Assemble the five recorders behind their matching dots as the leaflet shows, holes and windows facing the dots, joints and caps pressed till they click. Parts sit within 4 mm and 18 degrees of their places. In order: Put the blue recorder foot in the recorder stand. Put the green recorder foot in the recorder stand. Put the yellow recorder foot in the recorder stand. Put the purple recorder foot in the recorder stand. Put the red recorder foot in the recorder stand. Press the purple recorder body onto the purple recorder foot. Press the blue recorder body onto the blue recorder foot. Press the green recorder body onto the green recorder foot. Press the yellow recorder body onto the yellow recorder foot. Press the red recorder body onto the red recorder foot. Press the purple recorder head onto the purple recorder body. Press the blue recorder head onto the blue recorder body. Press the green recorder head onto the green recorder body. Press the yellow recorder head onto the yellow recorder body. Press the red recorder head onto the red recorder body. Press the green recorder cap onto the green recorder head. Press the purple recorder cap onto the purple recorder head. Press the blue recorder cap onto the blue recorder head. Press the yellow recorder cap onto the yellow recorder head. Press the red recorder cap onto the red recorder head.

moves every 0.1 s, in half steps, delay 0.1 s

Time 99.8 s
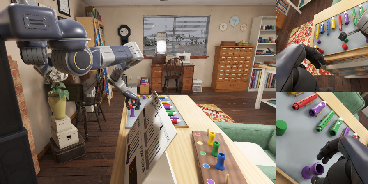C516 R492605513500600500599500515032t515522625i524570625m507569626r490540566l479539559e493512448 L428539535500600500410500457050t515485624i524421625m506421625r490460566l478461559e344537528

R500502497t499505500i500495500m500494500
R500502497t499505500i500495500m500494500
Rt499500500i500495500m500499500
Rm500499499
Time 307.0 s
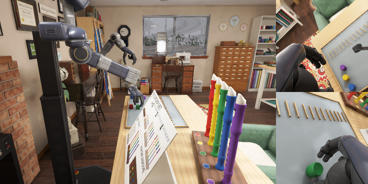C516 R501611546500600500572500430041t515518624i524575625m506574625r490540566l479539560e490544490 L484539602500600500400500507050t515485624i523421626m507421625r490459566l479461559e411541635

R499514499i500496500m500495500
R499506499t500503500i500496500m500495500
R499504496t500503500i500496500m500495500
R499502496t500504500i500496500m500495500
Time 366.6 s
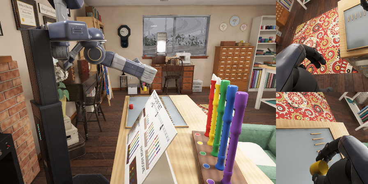C516 R516585574500600501571500570023t515526624i524564625m506564625r490543556l478541551e513540480 L427539611500600500410500456050t515485624i523421626m507421625r490459566l479461559e347541603

R547464393500506500500e508492398
R547462393499506499500e501490400
R549462395499504499500e494486401
R549462395499504501500e485486404
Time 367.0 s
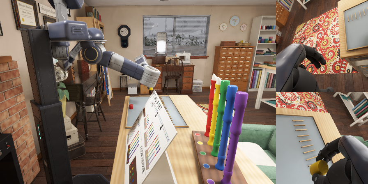C516 R526577551501600501574498567023t515526624i524564625m506564625r490543556l478541551e515539457 L427539610500600500410500456050t515485624i523421626m507421625r490459566l479461559e347541603

R549462395499504501500e479484406
R549460395500506500500e474482412
R547460396500506500500e468484417
R547460396500504500500e463482424
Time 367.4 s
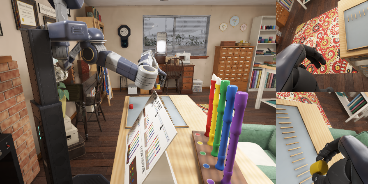C516 R537569527501600501576499565023t515526624i524564625m506564625r490543556l478541551e510535435 L427539610500600500410500456050t515485624i523421626m507421625r490459566l479461559e347541603

R549458398499504499500e462482431
R549458398499506499500e462482440
R549458398500506500500e462482445
R547458399500504500500e464482454
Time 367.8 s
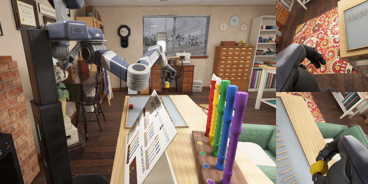C516 R548560505502600501579498562023t515526624i524564625m506564625r490543556l478541551e501532419 L427539610500600500410500456050t515485624i523421626m507421625r490459566l479461559e347541603

R547456399500504500500e467480460
R547456399500506500500
R549454398500506500500
R547454399500504500500
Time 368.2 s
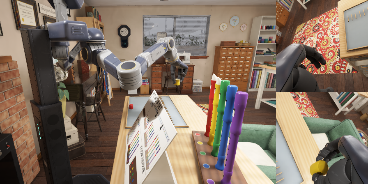C516 R559550482502600501581498559023t515526624i524564625m506564625r490543556l478541551e493528409 L427539610500600500410500456050t515485624i523421626m507421625r490459566l479461559e348541603

R549452401499504499500e486474483
R547452402499506499500e493466487
R546452401499506501500e503464494
R546452401499506501500e507464499
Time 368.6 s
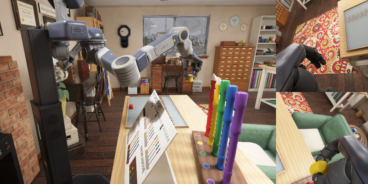C516 R570540460502600501583498556023t515526624i524564625m506564625r490543556l478541551e489523406 L427539610500600500410500456050t515485624i523421626m507421625r490459566l479461559e348541603

R547450402499506499500e510460502
R547450402
R546450406500504500500
R541458413
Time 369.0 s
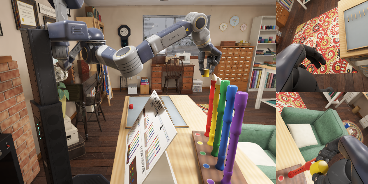C516 R581529438502600501585498553023t515526624i524564625m506564625r490543556l478541551e492514406 L427539610500600500410500456050t515485624i523421626m507421625r490459566l479461559e348541603

R534470426499502499500
R524492447
R513508468499502499500
R505508485
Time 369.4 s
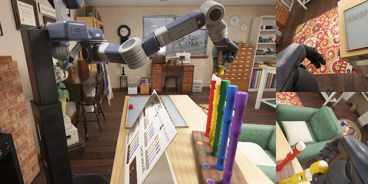C516 R588525424501600501585498552023t515526624i524564625m506564625r490543556l478541551e497507410 L427539610500600500410500456050t515485624i523421626m507421625r490459566l479461559e348541603

hold
hold
hold
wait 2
R494496503
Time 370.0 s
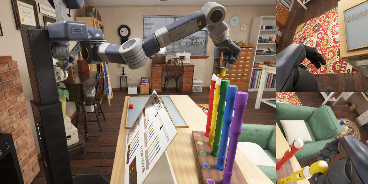C516 R588526423502600500586498552023t515526624i524564625m506564625r490543556l478541551e497508411 L427539610500600500410499456050t515485624i523421626m507421625r490459566l479461559e348541603

hold
hold
hold
R496502501
R494508500501500499500e493502493
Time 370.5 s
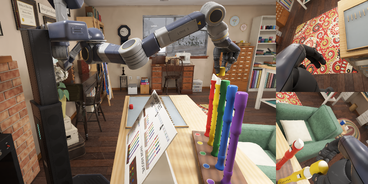C516 R588526423502600500586498552023t515526624i524564625m506564625r490543556l478541551e497508410 L427539610500600500410499456050t515485624i523421626m507421625r490459566l479461559e348541603

R494514500
R496518501
R497520500
R497522500
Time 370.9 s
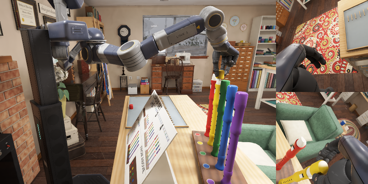C516 R588530424502600501586498552023t515526624i524564625m506564625r490543556l478541551e496510409 L427539610500600500410499456050t515485624i523421626m507421625r490459566l479461559e348541603

R497520500
R497516500
R497508500
hold
